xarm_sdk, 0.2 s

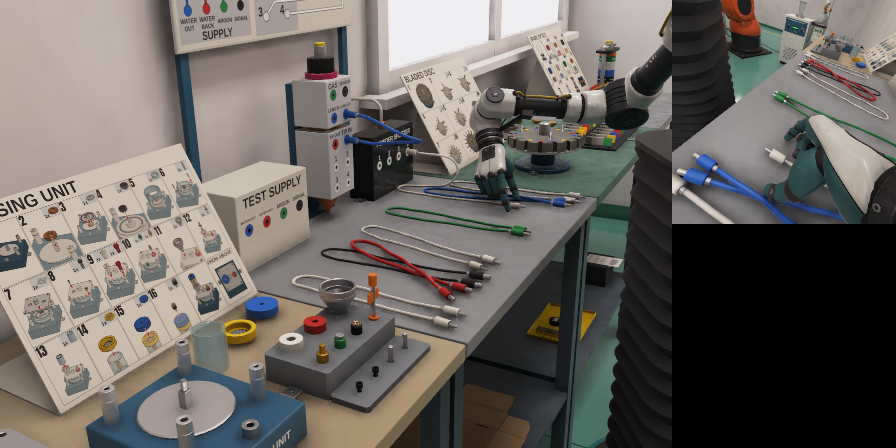R 336 -354 19, -38 17 -91, 40 91 0, 50, tips 15 3 124, 15 91 125, 7 44 74, -10 40 66, -21 39 60. Base. Camera 659 1238 548, 5 -94 -34, -100 -4 -4
arm.set_servo_cartesian([336.3, -353.5, 19.0, 179.8, -24.4, 156.2])
arm.set_gripper_position(440)
arm.move_thumb(15.0, 2.8, 124.2)
arm.move_index(14.8, 91.2, 125.1)
arm.move_middle(6.5, 43.9, 73.8)
arm.move_ring(-9.7, 39.7, 66.2)
arm.move_little(-21.2, 39.0, 59.5)
base.move(0.0, 0.0, 0.0)

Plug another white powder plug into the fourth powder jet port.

arm.set_servo_cartesian([338.6, -349.4, 19.4, 179.8, -24.5, 150.1])
arm.set_gripper_position(389)
arm.move_thumb(15.5, 7.4, 120.2)
arm.move_index(15.3, 82.7, 115.1)
arm.move_middle(6.5, 43.9, 73.9)
arm.move_ring(-9.7, 39.8, 65.5)
arm.move_little(-21.0, 39.1, 59.1)
base.move(0.2, -0.1, 0.0)
